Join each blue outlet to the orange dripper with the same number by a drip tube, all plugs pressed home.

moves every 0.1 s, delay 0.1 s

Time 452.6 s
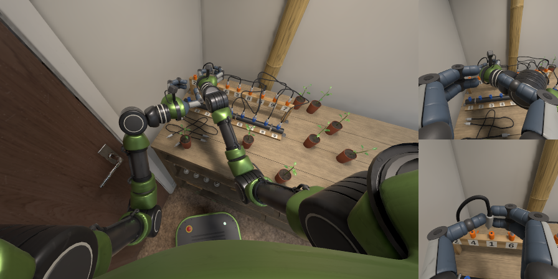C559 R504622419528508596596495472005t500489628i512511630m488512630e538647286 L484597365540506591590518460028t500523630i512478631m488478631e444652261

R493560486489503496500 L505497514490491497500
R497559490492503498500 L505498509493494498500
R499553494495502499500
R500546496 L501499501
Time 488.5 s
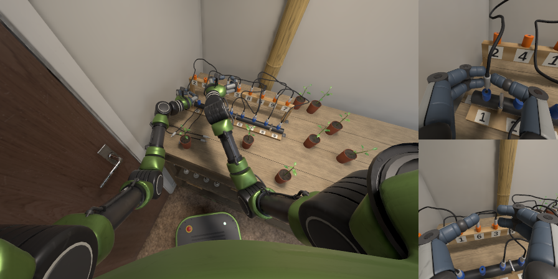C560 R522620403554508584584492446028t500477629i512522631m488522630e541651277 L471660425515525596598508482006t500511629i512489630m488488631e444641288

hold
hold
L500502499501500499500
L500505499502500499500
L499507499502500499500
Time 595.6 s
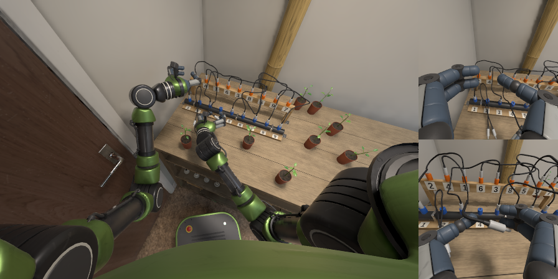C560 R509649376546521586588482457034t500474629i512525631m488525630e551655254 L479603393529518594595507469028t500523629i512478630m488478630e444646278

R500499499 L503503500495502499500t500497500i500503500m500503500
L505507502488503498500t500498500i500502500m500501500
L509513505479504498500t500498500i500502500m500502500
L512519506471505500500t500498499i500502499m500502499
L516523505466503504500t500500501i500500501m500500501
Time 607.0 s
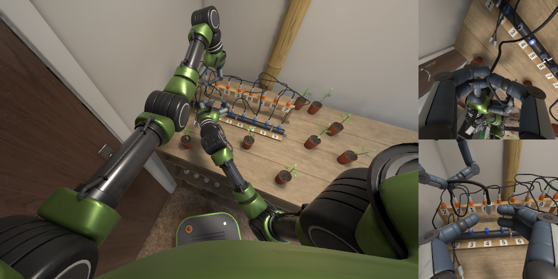C560 R511632379541512590591498459028t500477629i512522631m488522631e550655255 L498622394472593476592533519000t500509630i512494631m488494631e471586324

hold
hold
hold
R503500505507500500500
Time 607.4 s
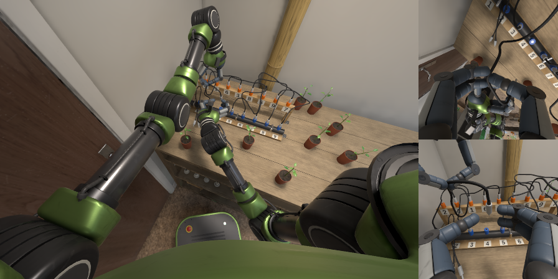C560 R511632380541512590591498459028t500477629i512522631m488522631e550655255 L498622394471593476592533519000t500509630i512494631m488494631e471586324

R507500510513499500500
R509500514517499499500
R508499514516498499500
R505499511511499499500
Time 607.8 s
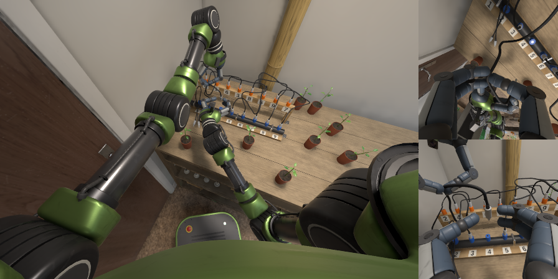C560 R513632383541501591591503459028t500477629i512522631m488522631e551655254 L498622394472593476592533519000t500509630i512494631m488494631e471586324

R503499508506499499500
R501499504
hold
hold
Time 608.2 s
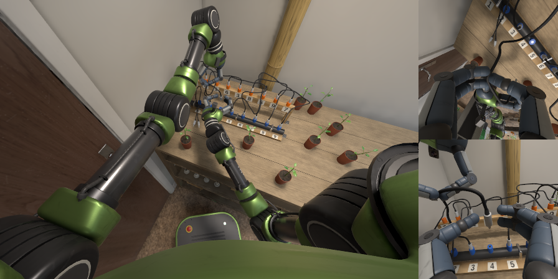C560 R515631386540492591592506461028t500477629i512522631m488522631e550655255 L498622394472593476592533519000t500509630i512494631m488494631e471586324

hold
R500498499t500505500i500495500m500495500
R499498500499500499500
Rt500505500i500495500m500495500
R499498499t500505500i500495500m500495500
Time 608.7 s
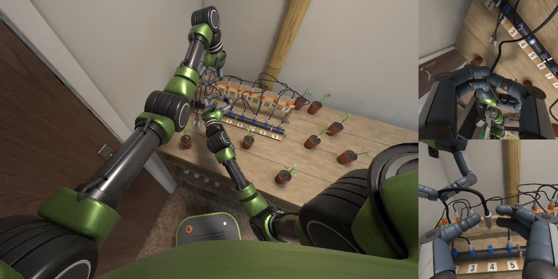C560 R515631387539492592592505461021t500481629i512519631m488519631e550655255 L498622394471593476592533519000t500509630i512494631m488494631e471586324

R499499498500500499500t500505500i500495500m500495500
Rt500505500i500495500m500495500
Rt500501500i500499500m500499500
R500499499t500502499i500498499m500498499
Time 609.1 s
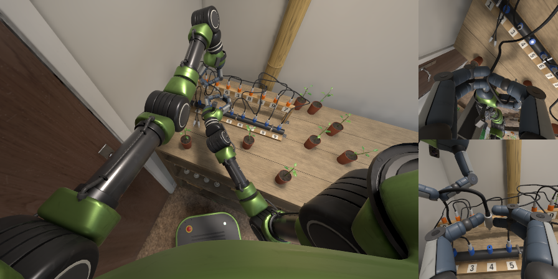C560 R515631387539492592592504461010t500486629i512513631m488513631e550655255 L498622394471593476592533519000t500509630i512494631m488494631e471586324

Rt500504497i500497498m500496497
Rt500506496i500496497m500495497
Rt500506496i500496497m500494497 Lt500495497
Rt500509494i500494497m500492496 Lt500499498i500500498m500499498
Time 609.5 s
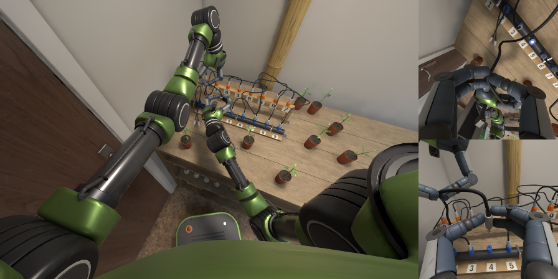C560 R515631387539492592592504461007t500488628i512511629m488512630e550655255 L498622394471593476592533519000t500509630i512494631m488494631e471586324

Rt500510494i500493497m500491496 Lt500508499i500491499m500491499
Lt500513500i500485500m500485500
Lt500513500i500485500m500486500
Lt500508500i500491500
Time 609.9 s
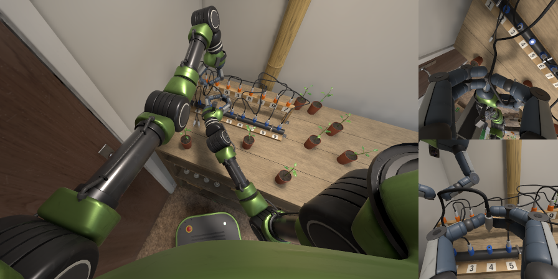C560 R515631387539492592592504461005t500489627i512510629m488512630e550655255 L498622394471593476592533519011t500515629i512487630m488487630e471586324

Lt500503500
Lm500499500
hold
hold
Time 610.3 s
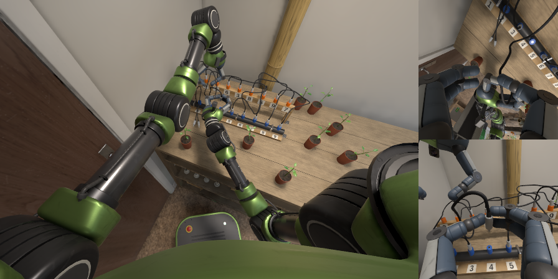C560 R515631387539492592592504461005t500489627i512510629m488512630e550655255 L498622394472593476592533519028t500523629i512478631m488478630e471586324

L500497498
L503487501
R499499500 L505475504
R500496504499502500500 L506464506
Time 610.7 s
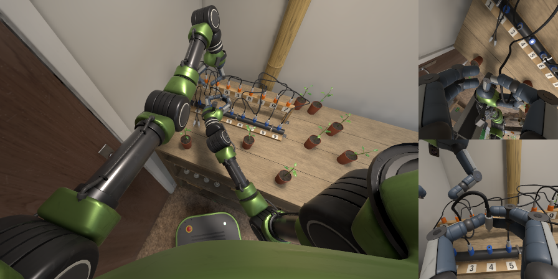C560 R515631387539492592592504461005t500489627i512510629m488512630e550655255 L498621394471593475592534519028t500523629i512478631m488478630e471585324

R501494510496504500500 L502461506
R503492525491505501500 L491467503
R504496539486505501500 L478476501
R504508545484502502500 L472486498
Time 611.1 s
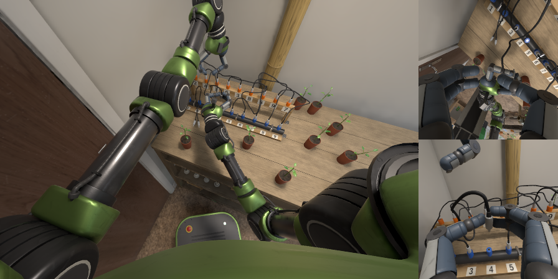C560 R515630391543496590590502457005t500489627i512510629m488512630e548655260 L499608397471593476592534519028t500523629i512478631m488478630e472571327

R503525540486499501500 L474491498
R503543524491498501500 L484495497
R502554510 L493496497
R501556500
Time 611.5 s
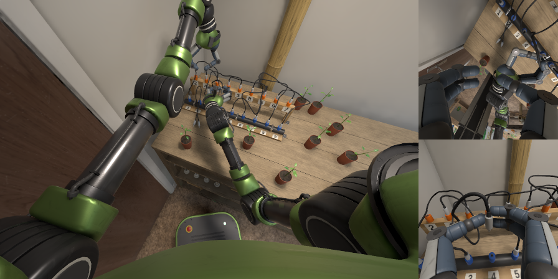C560 R517637405544512589590497456005t500489627i512510629m488512630e544653271 L491605397472593476592533520028t500523629i512478631m488478630e468574327

R500550498
R499540498
R498531499
R499518499
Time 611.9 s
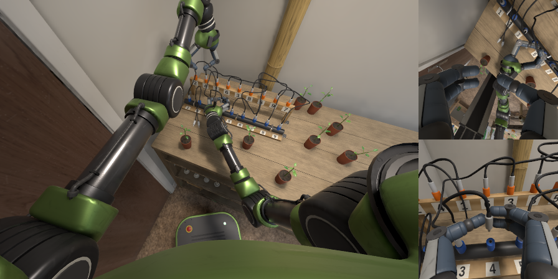C560 R517656406544513589590496456005t500489627i512510629m488512630e544653269 L490604397472593476592533519028t500523629i512478631m488478630e468575328

R499508499
hold
hold
hold
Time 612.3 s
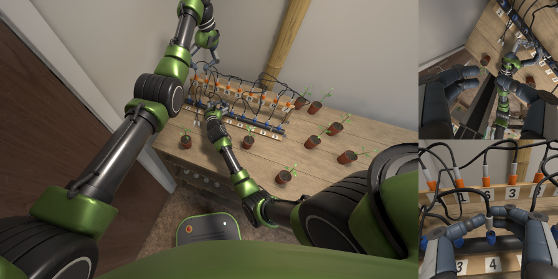C560 R517661405543513589590497457005t500489627i512510629m488512630e544653269 L490604397472593476592533519028t500523629i512478631m488478630e468574327

hold
hold
hold
R500498500 L499500497
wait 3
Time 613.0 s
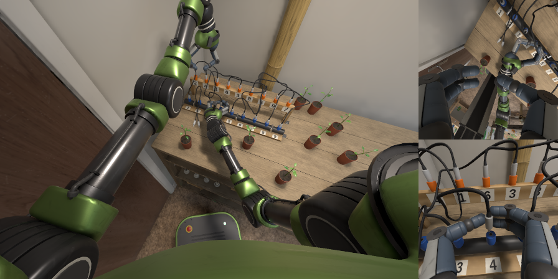C560 R517660406543513589590496457005t500489627i512510629m488512630e544653269 L490605396471593476592533519028t500523629i512478631m488478630e468575327

R500502498500501498500
R500504497499501496500
R500506497
R500506498
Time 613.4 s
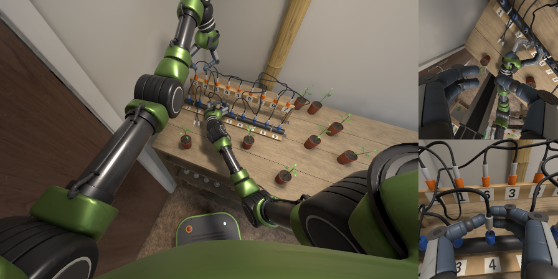C560 R517661406544512589590495456005t500489627i512510629m488512630e544653269 L490605396472593476592533519028t500523629i512478631m488478630e468575327

R500506499
R500505499
hold
R499501499
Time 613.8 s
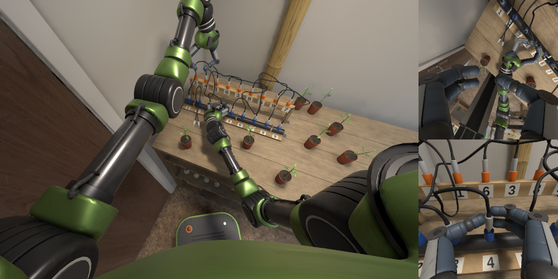C560 R518663405545512589589493456005t500489627i512510629m488512630e544653269 L490605396472593476592533519028t500523629i512478631m488478630e468575327

hold
hold
hold
R499502499t500511493i500492496m500490495
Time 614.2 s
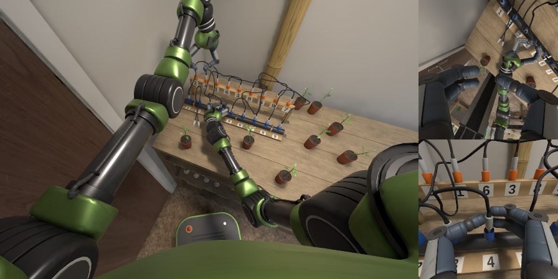C560 R518664405545512589589493456005t500489627i512510629m488512630e544653269 L490605396472593476592533519028t500523629i512478631m488478630e468575327

R499505498m500489495
R499510498499500499500
R499514499t500511493i500491496
R499517500
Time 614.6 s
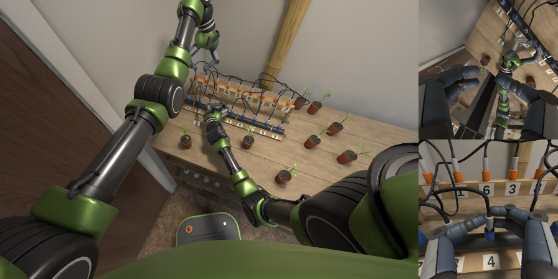C560 R517664406545512589590493456004t500490627i512510629m488512630e544653270 L490605397472593476592533519028t500523629i512478631m488478630e468575328

R500519500498500500500
R500519498
R500519497
Rt500506498i500494498m500489495
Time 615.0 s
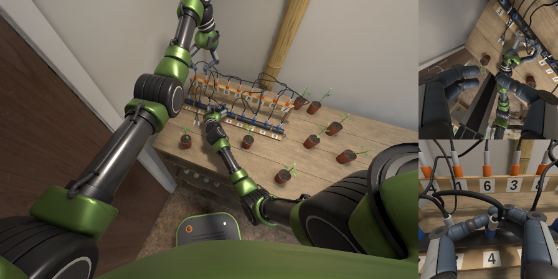C559 R517667407544512589590492456000t500496623i512505627m488510629e544653272 L490605397472593476592533520028t500523629i512478631m488478630e468575329

R500509498
Rm500488495
Rt500504498i500494497m500488494
Rt500505498i500493497m500488494
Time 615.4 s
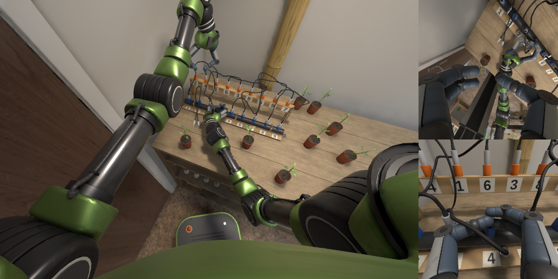C559 R517667407544512589590491456000t500499623i512504627m488509630e543653271 L490604397471593476592533520028t500523629i512478631m488478630e467575329

R499500501500500500500m500487494
hold
Rt500505497i500492496
Rt500504498i500493497m500490496
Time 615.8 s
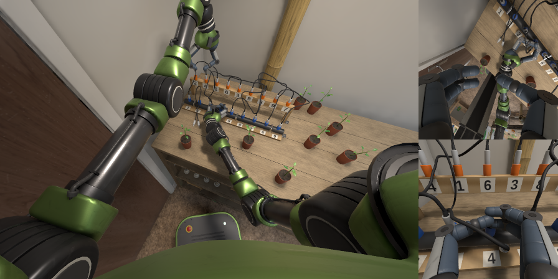C559 R517667406544512589590491456000t500500624i512504628m488506629e544653271 L490605397471593476592533519028t500523629i512478631m488478630e468575328

Rt500502500i500495498m500492497
R499500500t500500501i500497499m500494498 L499501498500500499500
R499495499t500498502i500499500m500496499 L499505499501501496500
R499489496t500500501i500498499m500496499 L500511500501503492500
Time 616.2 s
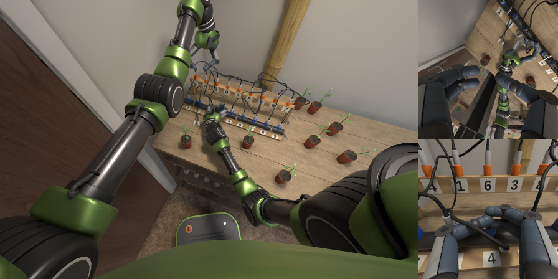C559 R516667406544512589590491457000t500499625i512504629m488505629e544653270 L490605397472593476592533519028t500523629i512478631m488478630e468575328

R498482493499500500500i500497498m500496498 L501517500502505487500
R497477489499500501500t500502500i500496498m500495498 L501522500502506483500
R496475485t500503499m500495497 L500527500503506480500
R495476481499500501500i500495498m500495497 L500530501503507478500
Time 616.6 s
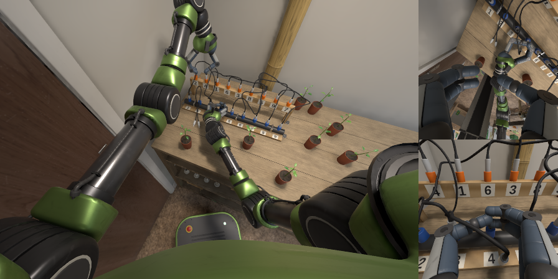C560 R516662404544513589590491457000t500498626i512504630m488504630e544653268 L491610397483596478597520515028t500523629i512478631m488478630e464582327

R495477478498500500500t500504498i500495497m500494496 L501533502503507477500
R494479476498500500500t500504498i500494497 L502534502503508476500
R494482473498500501500t500505497m500493496 L503534501503508476500
R494485472t500505497i500494496 L503533500503508476500
